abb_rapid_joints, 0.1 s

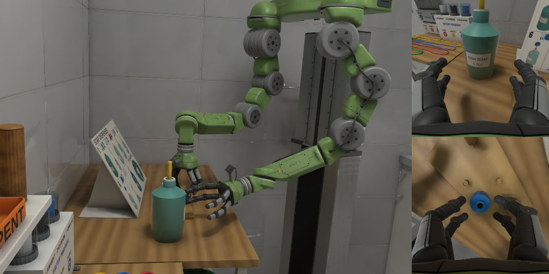R joints -13 -19 47 66 142 116 -149, 436 -115 836, 0 0 -100, 55 -84 0, 50, tips 18 -33 147, 18 33 147, -18 33 146, -18 -33 147. L joints -35 -43 48 56 60 44 20, 478 97 872, 98 2 -21, 2 -100 0, 123, tips 18 70 147, 18 -69 147, -18 -69 147, -18 69 147. Torso joints 804. Base. Camera 991 1092 1308, -46 -87 -20, -89 46 5
T_ROB_R: MoveAbsJ [-13.0,-18.6,46.8,66.1,141.5,115.8,-148.8], vmax, fine, tool0;
T_ROB_R: g_MoveTo 49.9;
T_ROB_R: Set_thumb [18.2,-33.2,146.9];
T_ROB_R: Set_index [18.4,32.7,146.5];
T_ROB_R: Set_middle [-18.4,33.1,146.4];
T_ROB_R: Set_ring [-18.4,-33.1,146.6];
T_ROB_L: MoveAbsJ [-35.2,-43.0,47.7,56.5,60.0,44.2,20.2], vmax, fine, tool0;
T_ROB_L: g_MoveTo 122.6;
T_ROB_L: Set_thumb [18.4,69.5,146.7];
T_ROB_L: Set_index [18.4,-69.1,146.7];
T_ROB_L: Set_middle [-18.4,-69.3,146.7];
T_ROB_L: Set_ring [-18.4,69.3,146.7];
Set_torso [804.4];
Set_base [0.0,0.0,0.0];

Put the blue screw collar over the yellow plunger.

T_ROB_R: MoveAbsJ [-13.0,-16.9,43.1,64.8,144.3,110.6,-146.1], vmax, fine, tool0;
T_ROB_R: g_MoveTo 32.6;
T_ROB_R: Set_thumb [18.2,-22.5,146.9];
T_ROB_R: Set_index [18.4,23.1,146.5];
T_ROB_R: Set_middle [-18.4,23.0,146.4];
T_ROB_R: Set_ring [-18.4,-22.9,146.6];
T_ROB_L: MoveAbsJ [-35.2,-43.0,47.7,56.5,60.0,44.2,20.3], vmax, fine, tool0;
T_ROB_L: g_MoveTo 122.4;
T_ROB_L: Set_thumb [18.4,69.4,146.7];
T_ROB_L: Set_index [18.4,-69.0,146.8];
T_ROB_L: Set_middle [-18.4,-69.3,146.8];
T_ROB_L: Set_ring [-18.4,69.3,146.8];
Set_base [0.0,-0.1,0.0];
